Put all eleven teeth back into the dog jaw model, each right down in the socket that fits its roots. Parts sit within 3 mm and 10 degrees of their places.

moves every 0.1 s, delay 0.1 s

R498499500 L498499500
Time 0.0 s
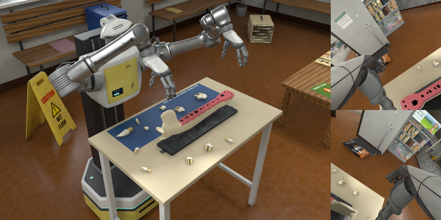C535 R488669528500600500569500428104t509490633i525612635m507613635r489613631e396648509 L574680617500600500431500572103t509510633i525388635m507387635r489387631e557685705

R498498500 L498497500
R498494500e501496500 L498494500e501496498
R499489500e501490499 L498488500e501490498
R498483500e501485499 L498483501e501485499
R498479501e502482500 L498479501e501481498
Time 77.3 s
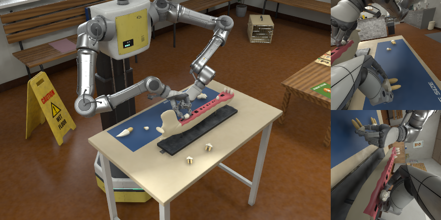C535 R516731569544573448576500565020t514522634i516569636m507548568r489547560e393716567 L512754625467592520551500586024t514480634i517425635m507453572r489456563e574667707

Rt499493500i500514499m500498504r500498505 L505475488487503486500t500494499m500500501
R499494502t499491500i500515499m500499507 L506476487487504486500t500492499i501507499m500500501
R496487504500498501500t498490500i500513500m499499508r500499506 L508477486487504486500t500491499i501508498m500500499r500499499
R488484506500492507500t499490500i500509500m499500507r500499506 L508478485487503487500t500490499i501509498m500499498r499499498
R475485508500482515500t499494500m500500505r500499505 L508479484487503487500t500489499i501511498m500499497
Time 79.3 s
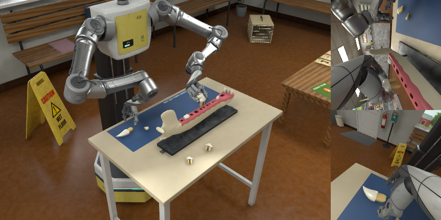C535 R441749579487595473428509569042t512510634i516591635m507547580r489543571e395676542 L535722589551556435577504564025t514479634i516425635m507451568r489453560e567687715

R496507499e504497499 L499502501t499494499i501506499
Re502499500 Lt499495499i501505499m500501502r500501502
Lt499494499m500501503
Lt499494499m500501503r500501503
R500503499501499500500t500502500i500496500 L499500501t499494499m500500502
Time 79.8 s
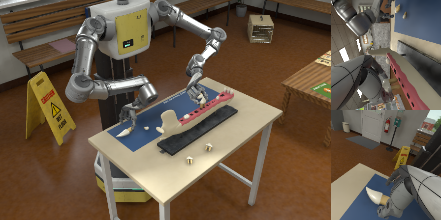C535 R439754578484595472426507567042t512510634i516591635m507547580r489543571e397674541 L536724589551554433577505563025t514480634i517425635m507452570r489454562e566690716

R500508497t501503500i500494500 L499501501501499500500t499494499
R499512495501500500500i500494500 L499503501t499494499m500500501
R498513495t501503500i500495500 L499504501501499500500t499494499
R498511496501500500500i500496500 L499505501t499494499
R498508498t501503500i500496500 L499506501t499494499
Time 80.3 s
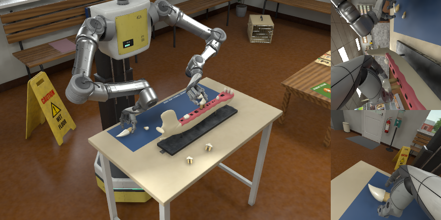C535 R439759576483595474426505567036t513513634i516584635m507547580r489543571e397677542 L536725589552555435576504564025t514480634i517425635m507452572r489455564e566690716

R498505499i500496500 L499508501t499494499
R499502501t501503500i500496500 L499508501t499494499
Rt501503500i500496500 L500508501t499494499
Rt501503500 L499508501t499494499
Rt501504500i500497500 L499507501t499494499
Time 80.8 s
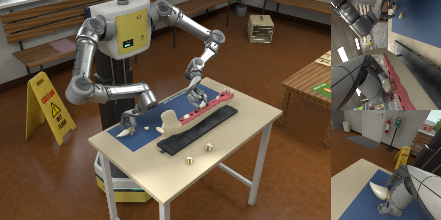C535 R438762575483595475426505567028t513518634i516578635m507547580r489543571e397678543 L536730589552556435576504565025t514480634i517425635m507452572r489455564e564694716

Rt501504500i500497500 L499504501t499494499
Rt501504500i500497500 L499502501t499494499
Rt501504500i500496500 Lt499494499
Lt499493499
Rt501503500i500499500 Lt499492499i501506499
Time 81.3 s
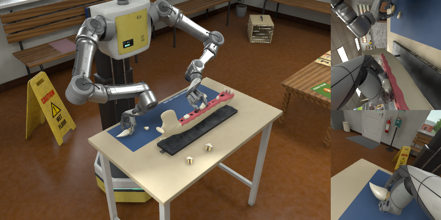C535 R438762575483595475426505567020t514523634i517574635m507547580r489543571e397678543 L536732589552555435576504564025t514480634i516425635m507452572r489455564e563695717

Ri500497500 Lt499491499i501507499m500500499r500500499
Rt500507499i501493498m500500498r500500497 Lt499490499i501508499m500500498
Rt500510498i501489497m500500496 Lt499489498i501509498m500499497r500499498
Rt500510498r500500497 Lt499487498i501511497r500499498
Rt501511498i501490498m500500497r500500497 Lt499487498
Rt500511498m500500497r500500497 Lt499487498m500500499
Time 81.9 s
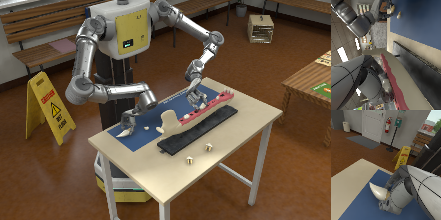C535 R438762575483595475426505567018t514525634i516572635m507547576r489543568e397678543 L535732589552555435576504564025t514480634i516426635m507451569r489454561e563695717

Rt500511498m500500497r500500497 Lt499487498i502510498r500500499
Rt500511498m500500497r500501497 Lt499487498
Rt500511498m500500497r500501497 Lt499487498
Rt500511498m500500497r500501497 Lt499487498
Rt500511498m500500497 Lt499494499i500505499
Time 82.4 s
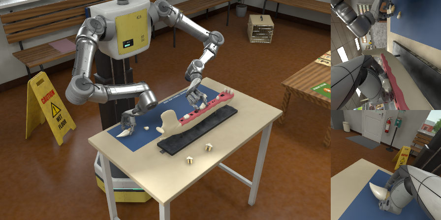C535 R438762575483595475426505567018t514525634i516572635m507547571r489544563e397678543 L536732589552555435576504564025t514480634i517426635m507451568r489454560e563695717

Rt500511498m500501498r500501498 L500499500t500501500i500501500
Rt500511498m500501498 Li500499500
Rt500511498m500501499r500502499 L500498501
Rt500511498m500501499 Lt500501500i500499500
Rt500511498 L499498501i500499500
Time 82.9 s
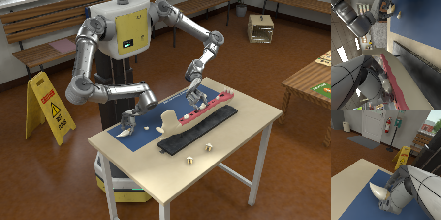C535 R438762575483595475426505567019t514525634i516572635m507548568r489546560e397678543 L536732589552556435576504564027t513482634i516424635m507451568r489454560e563695717

Rt500511498 L499498501t499505500i500495500m500500501r500500501
Rt500511498 L499497501t499507500i500489500m500501506r500502505
R501496500499500500500t500511498 L499495502t499505500i500490500m500502508r500501506
R505491500499499500500t500511498 L497492504t500501500m500501508r500501506
R521489499497496496500t500510498 L494480499503500500500m500500506r500501506
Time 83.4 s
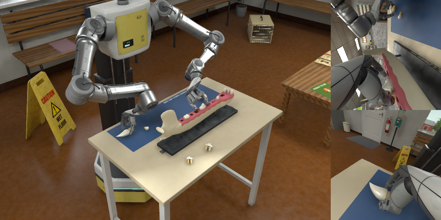C535 R439761575483595474426505567019t514525634i516572635m507549568r489547560e397678543 L535730590552556435576504565038t512488634i516413635m507453575r489455566e564694717

R543492497492491491500t500510498 L491464488507500500500t500498500
R556494497488486486500t500510498 L488452480514499501500r500501503
R556492500486481481500t500510498 L486449479522498501500m500500501e520408433
R549488503485478477500t500510498 L484450482527497500500
R541484505485478475500t500510498 L484455487530496500500
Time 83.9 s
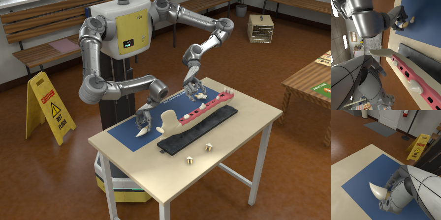C535 R465756574514589457417534544019t514525634i516572635m507549568r489547560e410678544 L531710582553570451575489565037t513486634i516413635m507453580r489457571e572668697

R533483507485478474500t500510498 L485459490530496501500
R530482508485478474500t500510498 L486463492529496502500
R528481508485479474500t500510498 L487466494527496503500
R526479508484480473500t500510498 L488469495524497504500
R524477509484481472500t500510498 L489471497520498506500
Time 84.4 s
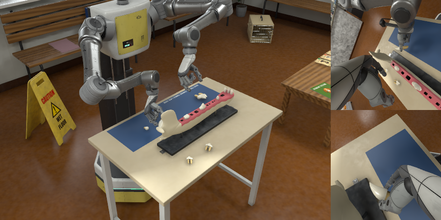C535 R485746576567557453435576498019t514525634i516572635m507549568r489547560e412679544 L524692579553585496572458556037t513486634i516413635m507453580r489457571e564625668

R523475510483482472500t500510498 L489473499517499507500
R522471511481483472500t500510498 L489474501512502509500
R522467512480485472500t499510498 L489474503507505511500
R523462512478487473500t499510498 L490475505501507512500
R524456511475490475500t499510498 L491476505496510513500
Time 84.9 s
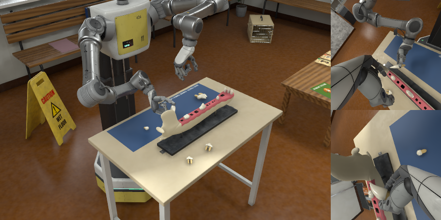C535 R499728582595501468485589457019t514525634i516572635m507549568r489547560e409684546 L517677580539591514581459542037t513486634i516413635m507453580r489457571e556617660

R524450508473493477500t499510498 L492479504494512513500
R524445504472494480500t499510498 L493483501495512511500
R522445498474495483500t499510498i502489497 L496494498498509508500
R518450491478495486500t499510498e514468491 L500510498500505504500
R513461488484495490500t499510498 L503518499
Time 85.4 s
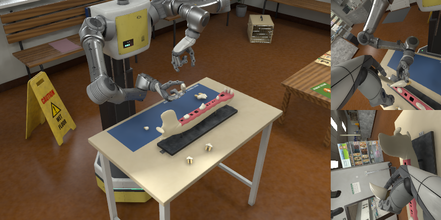C535 R511699584589456491521559422019t514525634i517572635m507549568r489547560e420680547 L513671580523597501593477528037t513486634i516413635m507453580r489457571e559620663

R509473490490495494500t499511498 L503514500
R505485494495497496500t499511498 L501508502
Rt499511498
Rt499511498 L500500502
R500499502499500500500t499511498
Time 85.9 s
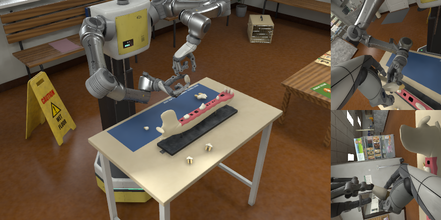C535 R515689580585448502530546417019t514525634i517572635m507549568r489547560e421670543 L514676579523597501594477527037t513486634i516413635m507453580r489457571e560624663

Rt499511498i501490498
R500499501t499511498
Rt499511498 L500502501t500499500i500503500e499500499
Rt499511498 L501508502499501500500t501497500i500505500
Rt499510498 L502512502499502500500i500505500
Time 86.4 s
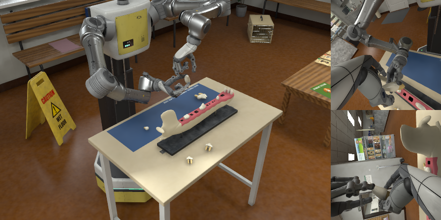C535 R515689580585448502530546416019t514525634i517572635m507549568r489547560e421670543 L514677579523597501594477527036t513486634i516414635m507453580r489457571e560624663

Rt499510498i501489497 L503514502i500505500
Rt499510498 L502513501t500498500i500505500
Rt499510498 L501510501t501498500i500505500
Rt499511498 L501505502t501497500i500505500
Rt499511498 Lt501496500i500505500
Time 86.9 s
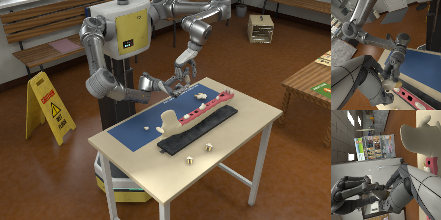C535 R515689580585448502530546416019t514525634i516572635m507549568r489547560e421670543 L515684579523597500594478526028t513482634i516422635m507453580r489457571e561628663

Rt499511498 Lt501496500i500505500
Rt499511498 Lt501496500i500505500
Rt499511498 Lt501496500i500505500
Rt499511498 Lt501496500i500505500
Rt499511497 Lt501496500i500505500
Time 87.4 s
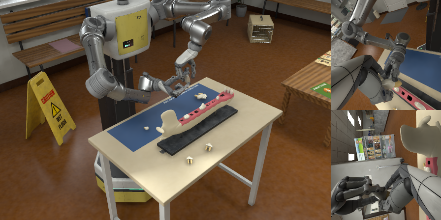C535 R515689580585448502530546416019t514525634i516572635m507549568r489547560e421670543 L516684579523597500594478526018t514476634i517430636m507453580r489457571e561628663

Rt499511497 Lt500496500i500505500
Rt499511498 Lt501496500i500500499
Rt499511498 Lt501496500i500500499
Rt499511498 L500500501t501496500
Rt499511498 Lt501496500i500499500
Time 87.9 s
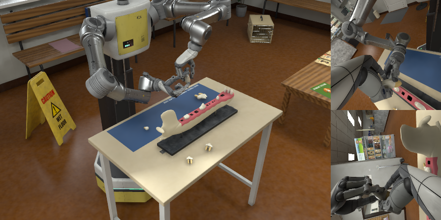C535 R515689580585448502530546416019t514525634i516572635m507549568r489547560e421670543 L516684579523597500594478526011t515470634i517431635m507453580r489457571e561628663

Rt499511498 Lt501496500
Rt499511498 Lt500499500i500503500
Rt499511498 Lt500495499i501508498m500500498r500500498
Rt499511498 Lt500491498i501512497m500500496r500500497
Rt499511498 Lt501490497r500500497
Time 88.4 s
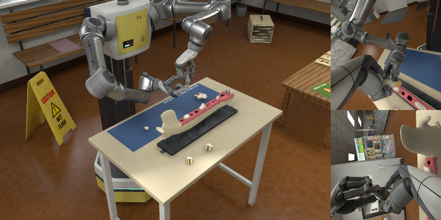C535 R515689580585448502530546416019t514525634i516572635m507549568r489547560e421670543 L516684579523597500594478526009t516468634i517432635m507453579r489457570e561628663

Rt499511498 Lt501489497i502511497m500500497r500500497
Rt499511498 Lt501489497m500500497r500500497
Rt499511498 Lt501489497m500500497r500500497
Rt499511498 Lt500489497m500500497r500499497
Rt499511498 Lt500490497m500500497r500499497
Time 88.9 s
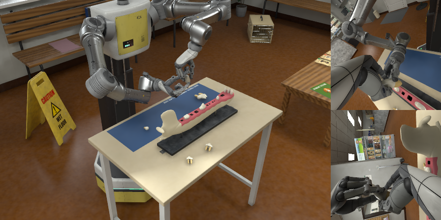C535 R515689580585448502530546416019t514525634i516572635m507549568r489547560e421670543 L516684579523597500594478526008t516467634i517433635m507453574r489457565e561628663

Rt499506499i501495499 Lt500490497m500500497r500499497
Rt500501500i500500501 L499498502t500490498m500500497
R499498501t500499500i500501500 Lt500490498m500500497r500499498
R499497501 L500497501t500489497m500499498
Rt500499500i500501500 Lt501489497m500499498r500498499
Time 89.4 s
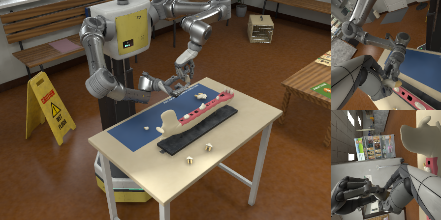C535 R515689580585448502530546416022t514523634i516573636m507549568r489547560e421670543 L515684579523597500594478526008t516467634i517433635m507452569r489455561e561628663

R500498502i500501500 L499498502
R500498502t499496500i500505500m500500501 L499498502
Rt499493500i500510500m500499506r500498505
R496500501t499490500i500512500m500498508 L503499503499501500500
R489505501i500509500m499498508r500499506 L507503507499503500500
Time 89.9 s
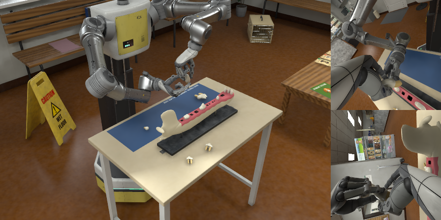C535 R515688580585448502530546416031t513517634i516581636m507548571r489545563e421669543 L516683579523597500594478525008t516467634i517433635m507452567r489453560e561628663

R484497499497497502500t500497500i500505500m499500506r500499506 L513507512498505501500
R481479495492493505500r500499505 L518509517497507503500e512511517
R484465488485489508500m500501502 L522510519497508504500e513513520
R490461479478484511500r500499502 L523511520497510504500e512515520
R496468472474481513500m500500501e455416496 L523510520496511503500
